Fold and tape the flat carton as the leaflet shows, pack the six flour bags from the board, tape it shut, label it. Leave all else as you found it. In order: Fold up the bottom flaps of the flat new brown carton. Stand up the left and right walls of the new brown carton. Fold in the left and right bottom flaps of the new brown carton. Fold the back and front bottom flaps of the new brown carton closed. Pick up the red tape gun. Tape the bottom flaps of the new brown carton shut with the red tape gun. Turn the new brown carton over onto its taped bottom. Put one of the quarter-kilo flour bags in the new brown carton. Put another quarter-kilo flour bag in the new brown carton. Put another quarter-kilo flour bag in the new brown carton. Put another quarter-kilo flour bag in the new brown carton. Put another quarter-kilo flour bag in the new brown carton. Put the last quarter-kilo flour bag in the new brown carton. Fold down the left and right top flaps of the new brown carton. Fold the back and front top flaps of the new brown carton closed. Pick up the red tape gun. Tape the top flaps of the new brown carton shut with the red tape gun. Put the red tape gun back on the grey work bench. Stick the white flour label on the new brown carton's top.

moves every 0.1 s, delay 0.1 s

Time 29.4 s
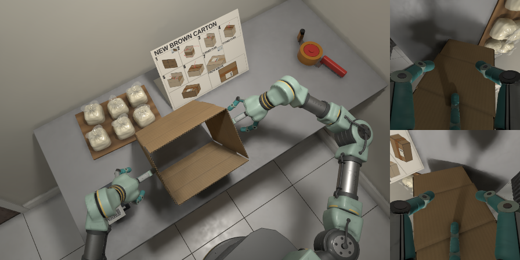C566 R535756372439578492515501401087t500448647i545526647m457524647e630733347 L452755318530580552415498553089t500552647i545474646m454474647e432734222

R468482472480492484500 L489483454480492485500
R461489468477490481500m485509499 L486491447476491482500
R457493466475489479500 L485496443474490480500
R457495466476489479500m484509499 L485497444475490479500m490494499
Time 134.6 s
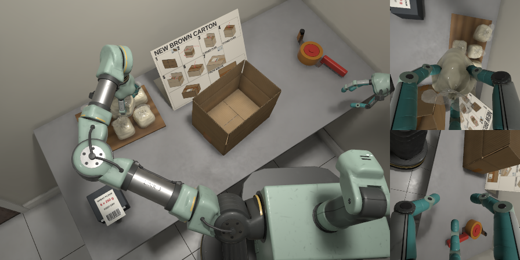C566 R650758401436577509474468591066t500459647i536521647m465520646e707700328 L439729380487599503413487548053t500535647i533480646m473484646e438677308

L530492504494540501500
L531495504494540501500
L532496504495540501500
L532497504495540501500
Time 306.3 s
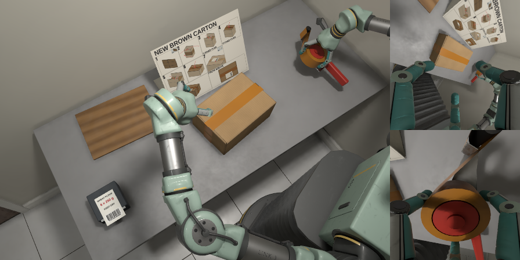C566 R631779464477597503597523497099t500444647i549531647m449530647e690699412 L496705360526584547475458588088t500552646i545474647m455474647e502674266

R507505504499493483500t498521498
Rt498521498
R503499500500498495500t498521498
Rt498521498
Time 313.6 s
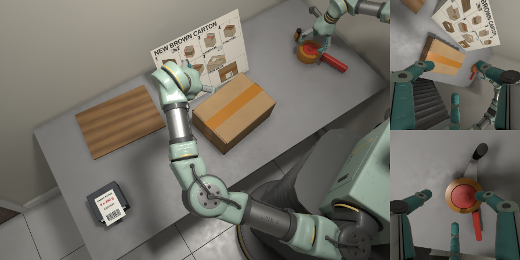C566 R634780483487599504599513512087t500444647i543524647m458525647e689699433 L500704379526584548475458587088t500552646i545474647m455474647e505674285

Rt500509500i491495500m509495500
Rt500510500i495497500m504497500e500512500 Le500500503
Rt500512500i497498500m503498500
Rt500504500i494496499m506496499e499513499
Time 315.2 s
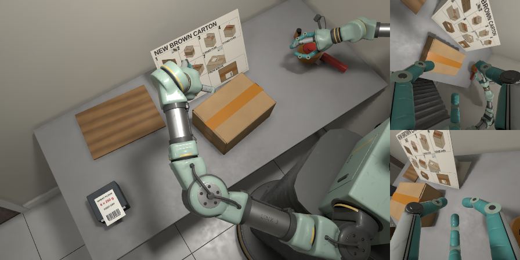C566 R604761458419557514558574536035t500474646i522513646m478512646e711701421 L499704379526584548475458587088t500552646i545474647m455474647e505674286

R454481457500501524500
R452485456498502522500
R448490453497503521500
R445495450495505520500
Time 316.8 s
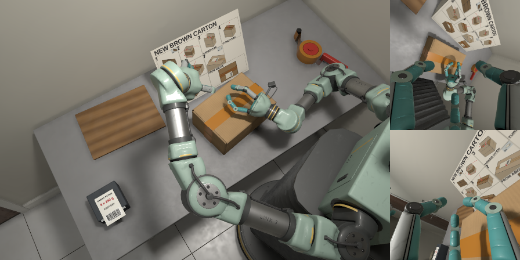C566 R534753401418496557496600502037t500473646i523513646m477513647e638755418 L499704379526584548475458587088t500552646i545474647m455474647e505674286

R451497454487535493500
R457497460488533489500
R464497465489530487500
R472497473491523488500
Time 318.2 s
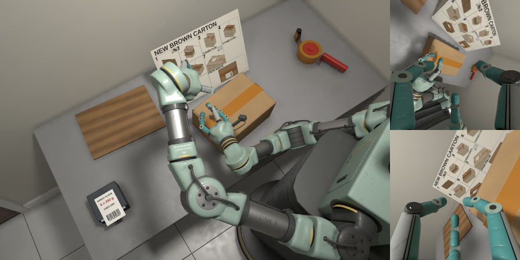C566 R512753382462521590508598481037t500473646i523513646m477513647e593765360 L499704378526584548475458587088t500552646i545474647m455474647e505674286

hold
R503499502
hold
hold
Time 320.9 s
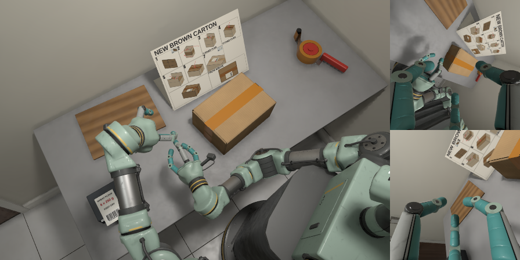C566 R481753342456521587509598481037t500473646i523513646m477513647e563762333 L468704337523584549469458585088t500552646i545474647m455474647e481674248

B503566514
B503566515
B502565514
B502562514
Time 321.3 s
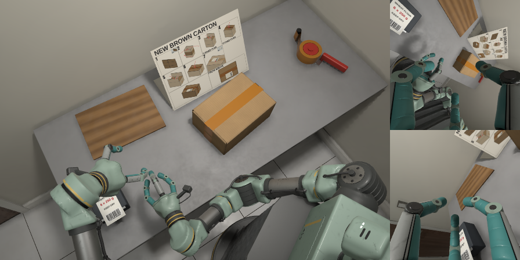C566 R461754314452521585510598482037t500473646i523513646m477513647e544762309 L448705309521584550466458584088t500552646i545474647m455474647e466674221

B503558513
B503554512
B502549510
B502542509
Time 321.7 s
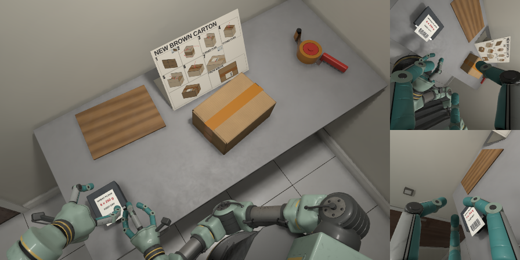C566 R446754290449521584511598482037t500473646i523513646m477513647e528763287 L433704284519584551463458583088t500552646i545474647m455474647e453674196

B502535508
B501528506
B501521504
B501512503
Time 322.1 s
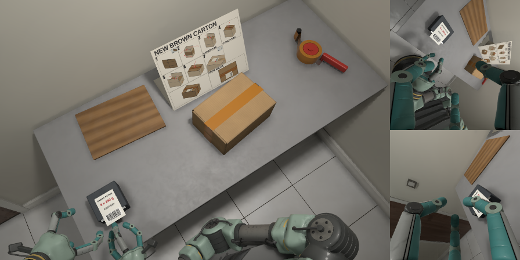C566 R437754276448521583511598482037t500473646i523513646m477513647e519763273 L424705269518584552461458582088t500552646i545474647m455474647e446674180

hold
hold
hold
hold
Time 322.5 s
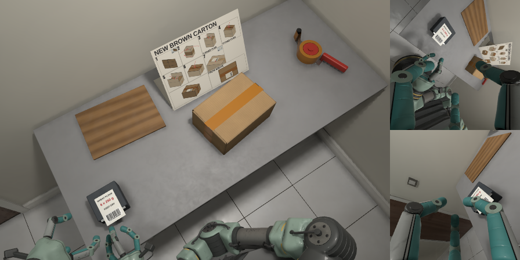C566 R436754274447521582511598482037t500473646i523513646m477513647e517763270 L423704268518584551461458582088t500552646i545474647m455474647e444674177

hold
hold
hold
hold
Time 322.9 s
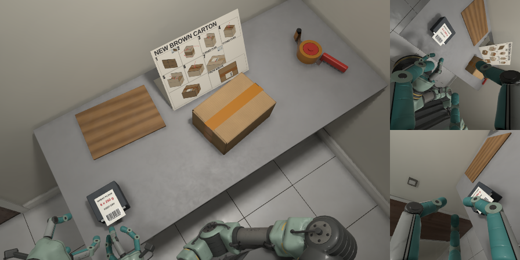C566 R436754273447521582511598482037t500473646i523513646m477513647e517762270 L423704267518584552461458582088t500552646i545474647m455474647e444674177

hold
hold
hold
hold
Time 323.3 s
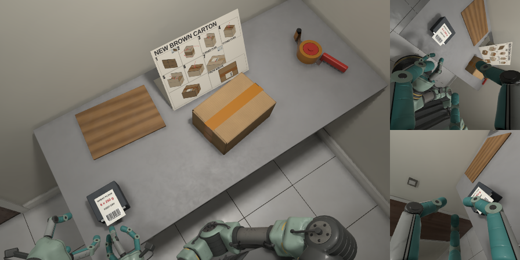C566 R436753274447521582511598482037t500473646i523513646m477513647e517762270 L423705268518584551461458582088t500552646i545474647m455474647e444674177

R502504500
R502512501
R503525501
R503537501
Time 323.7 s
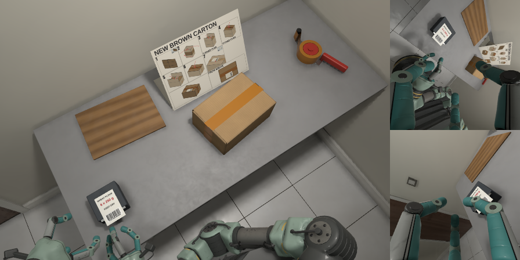C566 R436756274447521582511598482037t500473646i523513646m477513647e517763270 L423704267518584552461458582088t500552646i545474647m455474647e444674177

R504549501
R504558501
R504559501
R504555501
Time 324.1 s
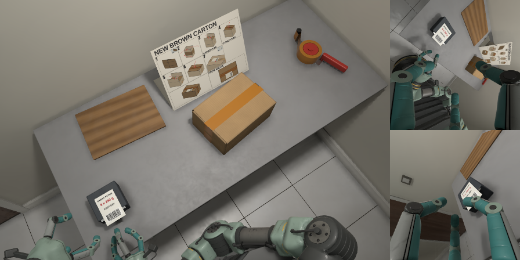C566 R436771274447521582511598482037t500473646i523513646m477513647e521766270 L423704268518584551461458582088t500552646i545474647m455474647e444674177

R503543501
R503531501500500500500
R502517500
R502508500
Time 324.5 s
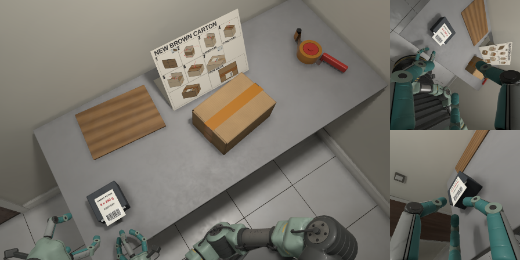C566 R437784274447520583511598483037t500473646i523513646m477513647e523769269 L423704268518584551461458582088t500552646i545474647m455474647e444674177

hold
hold
hold
R499500503
R497502506
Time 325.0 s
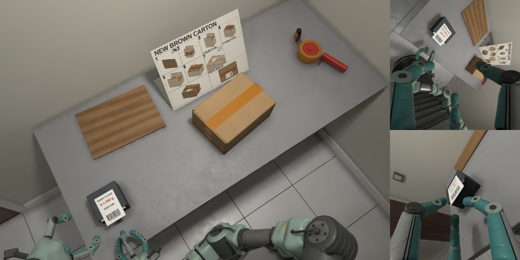C566 R437786274447521582511598483037t500473646i523513646m477513647e524769269 L423704268518584552461458582088t500552646i545474647m455474647e444674177

R493505511e491491506
R489508516e488489507
R485510521
R484511524500501500500
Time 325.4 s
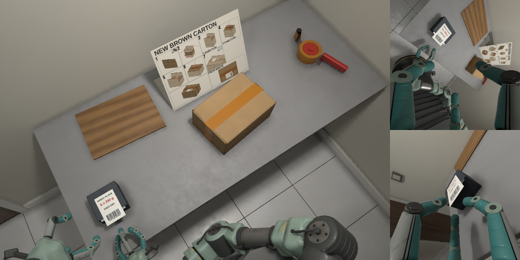C566 R434788277447520583511598483037t500473646i523513646m477513647e522768270 L423704268518584552461458582088t500552646i545474647m455474647e444674177

R483510525
R485508524
R487504521
R490502518
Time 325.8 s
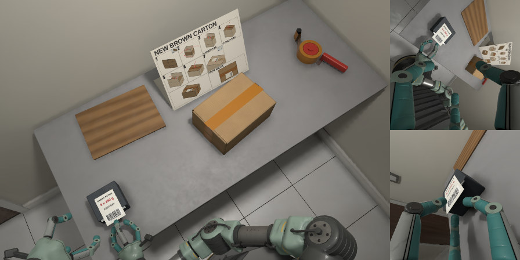C566 R429792284448520583511598483037t500473646i523513646m477513647e518764272 L423705268518584551461458582088t500552646i545474647m455474647e444674177

R493499514
R496499510
hold
hold
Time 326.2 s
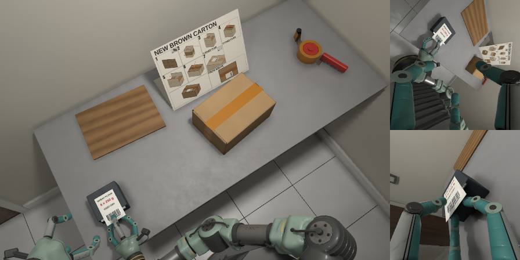C566 R426792289448520583511598483037t500473646i523513646m477513647e517762273 L423704268518584551461458582088t500552646i545474647m455474647e444674177

hold
Rt500504500i497498500m504498500
Rt500505500i496498500
Rt500505500i496498500m504498500
Rt500505500i496498500m504498500
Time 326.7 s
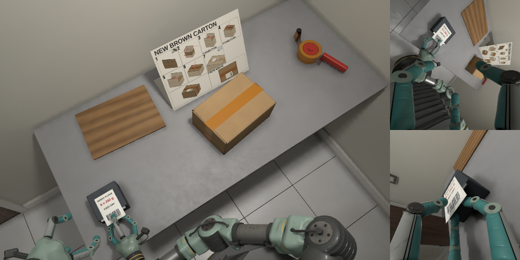C566 R426792289448521583511598483031t500476646i521512646m479512647e516762274 L423704268518584552461458582088t500552646i545474647m455474647e444674177

Rt500505500i496498500m504498500
Rt500505500i496498500m504497500
Rt500505500i496497500m504497500
Rt500505500i496497500m504497500
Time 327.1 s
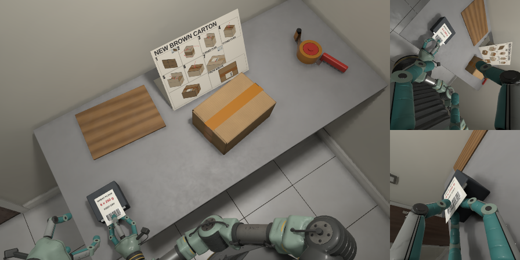C566 R426792289448521583511598483021t500483646i516510647m484509647e516762274 L423704268518584552461458582088t500552646i545474647m455474647e444674177

Rt500505500i496497500m505498500
Rt500505500i496498500m505498500
Rt500505500i495498500m505497500
Rt500505500i495498500m505497500
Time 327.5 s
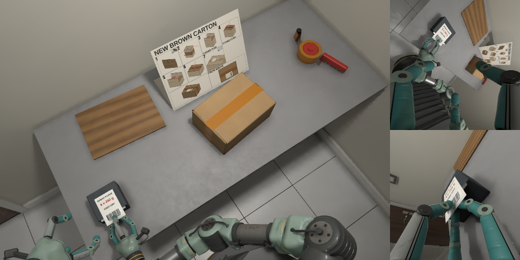C566 R426792289448521583511598483009t500489647i512507647m489507647e516762274 L423704268518584551461458582088t500552646i545474647m455474647e444674177

Rt500503500i495497500m505497500
Rt500500499i495497499m506496499
Rt500503499i498498499m503498498
Rt500506497i495496496m507496495
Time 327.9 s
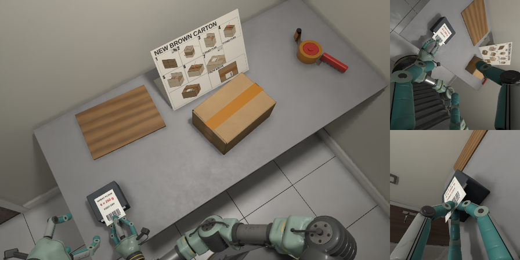C566 R426792289448521583511598483002t500491647i507505647m492505648e516762273 L423704268518584552461458582088t500552646i545474647m455474647e444674177

Rt500510496i491494494m511494493
Rt500511495i490493493m512493493
Rt500510495m511493493
hold
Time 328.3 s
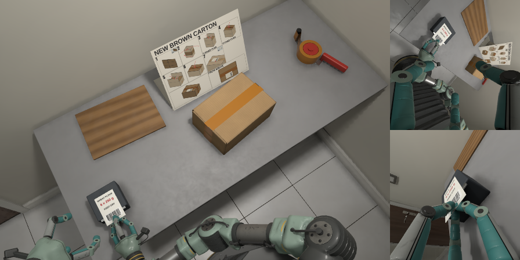C566 R426792289448521583511598483000t500492647i506505646m494504647e516762274 L423705268518584551461458582088t500552646i545474647m455474647e444674177

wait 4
R501497500
R502496500
R502493500
R502489500
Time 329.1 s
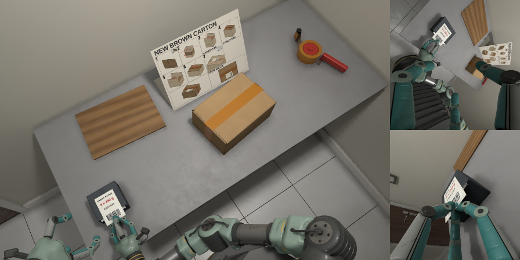C566 R426792289448520583511598483000t500492647i506505646m494504647e516761274 L423704268518584551461458582088t500552646i545474647m455474647e444674177

R502484500
R502479499
R503474498
R504469497
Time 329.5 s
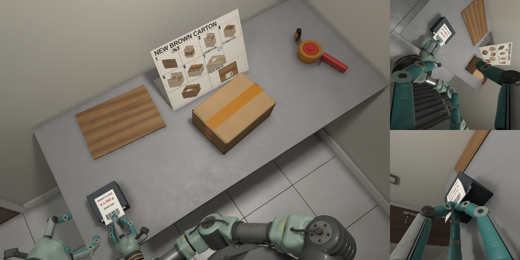C566 R426788289448521583511598483000t500492647i506504646m494504646e517761275 L423705268518584551461458582088t500552646i545474647m455474647e444674177

R504465497
R504463497
R504465497e495494506
R504469497
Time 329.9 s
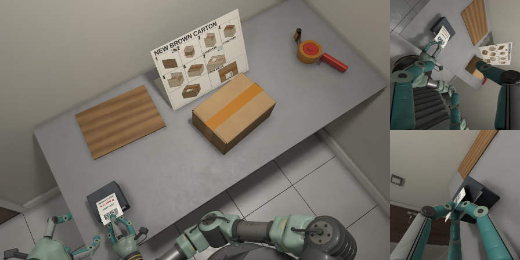C566 R427779288448521583511598483000t500492647i506504646m494504646e517761277 L423704268518584552461458582088t500552646i545474647m455474647e444674177

R504475498
R503482498
R502488499
hold
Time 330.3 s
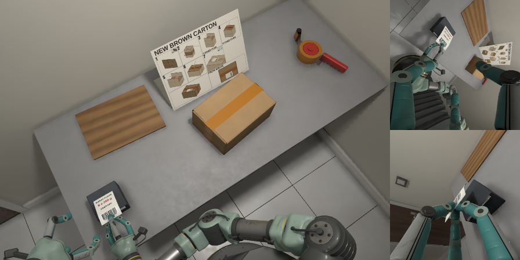C566 R427771287448521583511598483000t500492647i506504646m494504646e516760279 L423705268518584551461458582088t500552646i545474647m455474647e444674177

hold
hold
hold
R503498501498497502500 L503500500t500491500i493504500m507504500
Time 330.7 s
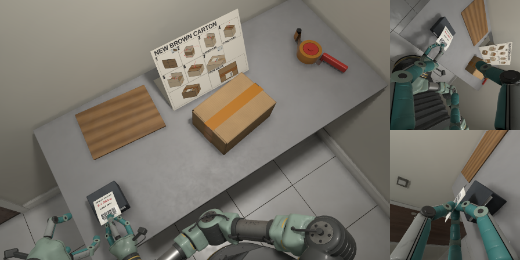C566 R427770287448521583511598483000t500492647i506504646m494504646e516760278 L423704268518584552461458582088t500552646i545474647m455474647e444674177

R504498502497494504500 L504501500499499500500t500488500i490506500m510506500
R506497503494489507500 L505504499498499500500t500488500i490506500m510506500
R509496504491484509500 L505506499496498500500t500488500i490506500m511506500
R511494506489478511500 L507509498495498501500t500488500i489506500m511506500
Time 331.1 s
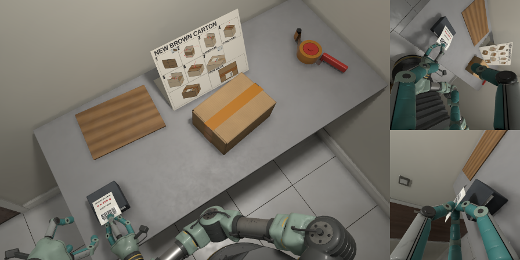C566 R428769287443521580509598481000t500492647i506504646m494504646e518761282 L423705267518584551460459582068t500541647i537479647m463479647e444674177

R513493507488473512500 L508511498494497501500t500488500i489506500m511506500
R514492508488469512500 L509514497493497501500t500498499i497502499m503502499
R516491508489466511500e536473584 L509516496492496500500t500494499i493504498m507504498
R517490508492464508500 L510517495492496500500t500499500i499501500m501501500
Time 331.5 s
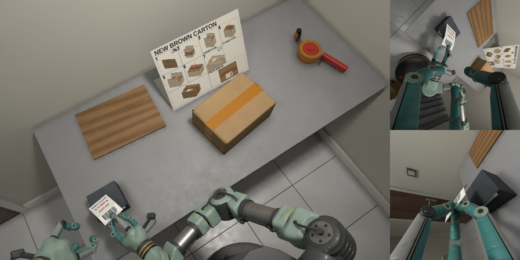C566 R430768288423521560503596471000t500492647i506504646m494504646e527761301 L425709267516587547458463583043t500529646i526485647m474485647e444674177

R518490508496462506500 L511519495491495501500t500495499i495503499m505503499
R518490509499462503500 L512520495491495501500t500500501i499501501m500500501
R518490510503461501500 L512521494490495501500t500498500i498501500m502501500
R518489510506462499500 L511521494490495501500t500502501i501499501m499499501
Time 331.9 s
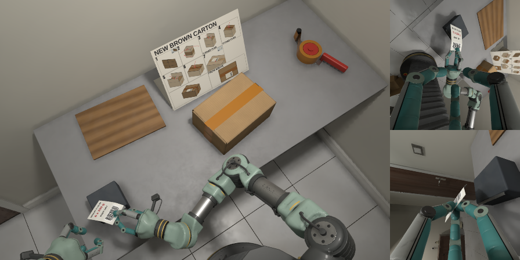C566 R434765290405517525508594467000t500492647i506504646m494504646e539749325 L428715265513591539454471584035t500526646i522487646m478487646e444674177

R517488510509462498500 L511521494490495501500t500501500i501500500
R517488510511462497500 L511521494490494501500
R516488510513463497500 L511521494490494502500
R516488509515463496500 L512521494490494502500
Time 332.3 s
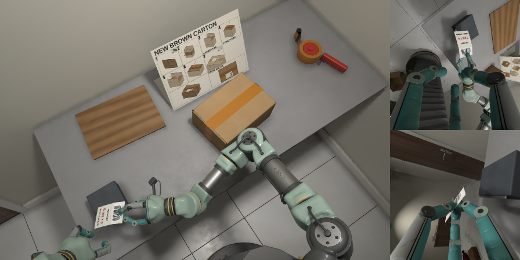C566 R439762291402518488520596479000t500492647i506504646m494504646e549733341 L430722263510595530450479584037t500527646i523487646m477487647e444674178

R515488509516464496500 L511521494491495502500
R514488509516463496500 L511520493491495502500
R514489509515463497500 L511521493491495502500
R514489509512463498500 L511521493490494502500
